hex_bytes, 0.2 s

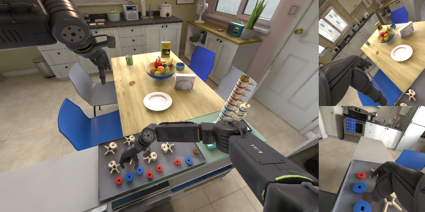R -137 602 220, -3 90 -44, -100 0 6, 29, tips 13 10 105, 12 68 105, 5 36 62, -8 34 55, -18 33 50. L -188 229 398, 0 100 0, 14 0 -99, 81, tips 13 10 103, 18 -89 104, 3 -90 105, -11 -90 102, -24 -88 86. Base. Head -8 44. Camera 663, 0 70 72, 100 0 0

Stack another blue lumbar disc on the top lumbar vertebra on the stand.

8378048797E8803834A23800800800800800800800800800800800800800800800800800800800800800000800800800800800800800800800800800800800800800800800800800800
